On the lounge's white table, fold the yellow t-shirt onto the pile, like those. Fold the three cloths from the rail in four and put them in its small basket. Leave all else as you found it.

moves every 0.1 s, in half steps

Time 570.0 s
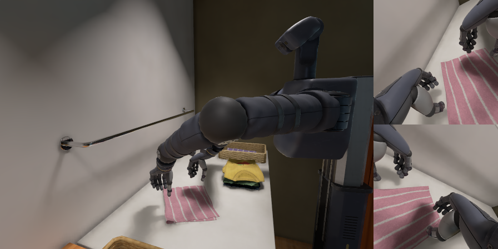C509 R511595456495600498423498564044t515517624i521576625m504576625r487577622l473579609e549541521 L478595430505600502542500409044t514483624i521424626m504424626r488423622l473421609e519510344

R529514478498530501500t500499500i500501500m500501500r500501500l500501500e493524459 L513514529502536499500i500499500r500499500l500499500
R526516475498530501500e489516457 L514516531502534499500
R524518476500530500500t500499500i500501500m500501500r500501500l500501500e486508456 L515518533502534499500t501501500i500499500m500499500r500499500l500499500
R521518478501528502500e485498456 L515518533502532499500
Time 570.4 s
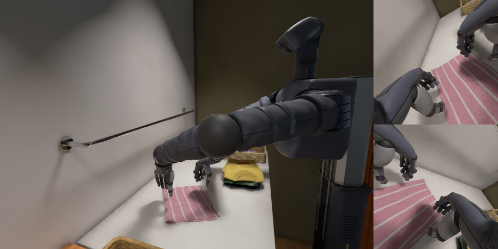C509 R517599451494600498441498581046t515517624i521577625m504577625r487578622l473580609e546545510 L481598438506600502515501401046t515483624i521423626m504423626r488422622l473420609e517521350

R517518479501524502500e482486460 L514516531500528500500
R512514483500518500500e484486470 L510514522500522500500
R508510488500512500500e490492478 L507510515500514500500
R504504494500506500500e495496489
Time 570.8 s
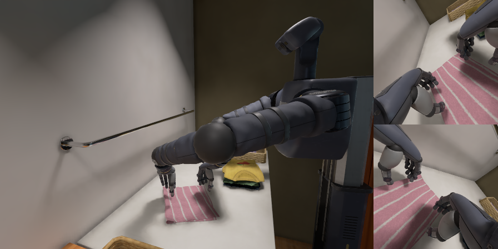C509 R519601448493600499450497586046t515516624i521577625m504578625r487578622l473580609e544543505 L482601441507600501504501400046t515484624i521423626m504422626r488422622l473420609e516524354

L501500502500502500500
hold
R500500500
hold
R499506498 L500506500
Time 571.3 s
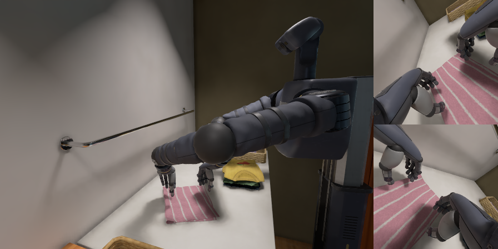C509 R519601448493600499450497586046t515516624i521577625m504578625r487578622l473580609e544543505 L482601441507600501504501400046t515484624i521423626m504422626r488422622l473420609e516525354

R499512498 L498512501
R497520497499502498500 L498520501500502500500
R496524495499504498500 L498524501501504502500
R496526495 L498526501
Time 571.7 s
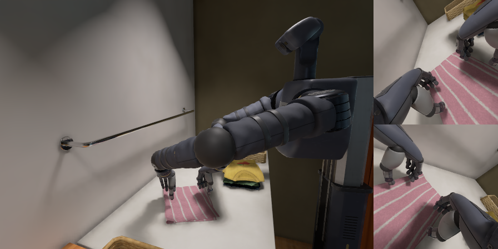C509 R518605447494600499451498587046t515516624i521577625m504578625r487578622l473580609e544545504 L482605441506600501502501400046t515484624i521423626m504422626r488422622l473420609e516527355

R498528496502502499500 L496526502499502503500
R498528496502504499500 L498528501499504503500
R499526498499504498500 L500526500
R500524500 L499526498
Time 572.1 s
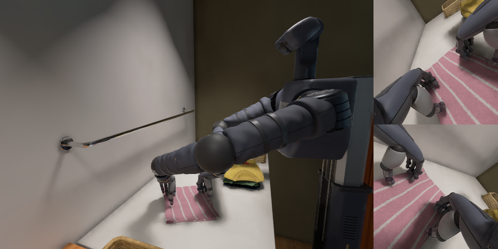C509 R518611447495600499453498588046t515516624i521577625m504578625r487578622l473580609e545548501 L481611441505600501500501400046t515484624i521423626m504422626r488422622l473420609e516531357

R500522500 L500522500e500508509
R500516500 L500516500
R500512500 L500510500
hold
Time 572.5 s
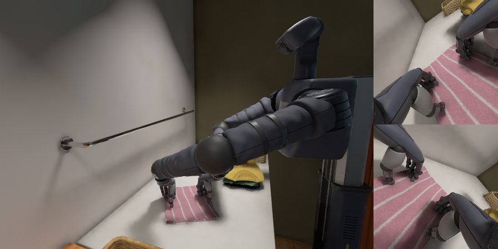C509 R518614447495600499453498588046t515517624i521577625m504578625r487578622l473580609e546550501 L481614441505600501500501400046t515484624i521423626m504423625r488422622l473420609e517533358

hold
hold
Rr500497500l500497500 Lt500499500i500501500r500503500l500504500
Rt500507500i500497500m500498500r500495500l500494500 Lt500493500i500504500m500502500r500506500l500506500
Rt501513498i500493499m500496499r500495500 Lt501487498i500507499m500503499
